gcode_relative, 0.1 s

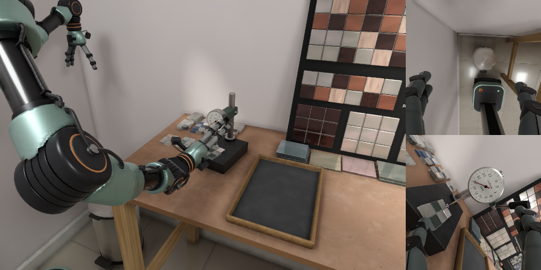R 451 -499 116, 99 -14 -6, -1 -43 90, 126, tips 0 -77 144, 12 73 147, -12 74 147. L 656 237 240, 0 0 -100, 0 -100 0, 126, tips 0 75 145, 12 -74 147, -12 -74 147. Camera -250 -782 544, 80 37 -47, 42 -91 0

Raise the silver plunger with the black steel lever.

T1 G91 G1 X-1.1 Y0.9 Z-0.1 A0.3 B0.6 C0.3 S116.7
T2 G91 G1 X0.0 Y-0.1 Z0.0
